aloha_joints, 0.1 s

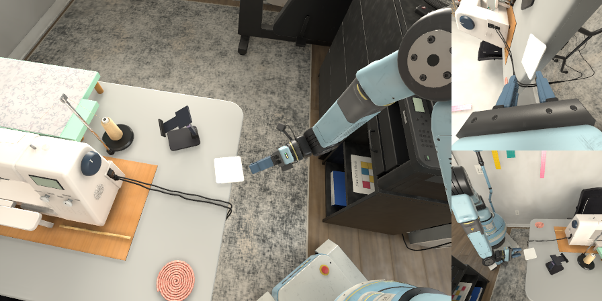R joints 10 51 -6 120 -89 -72 -106, 728 51 35, 28 89 -36, 30 -44 -85, 38. Camera 534 314 753, 37 -27 -89, -57 -82 2
[0.179, 0.893, -0.098, 2.100, -1.553, -1.262, -1.846, 0.41]

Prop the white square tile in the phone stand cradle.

[0.230, 0.949, -0.060, 2.102, -1.514, -1.338, -1.804, 0.41]
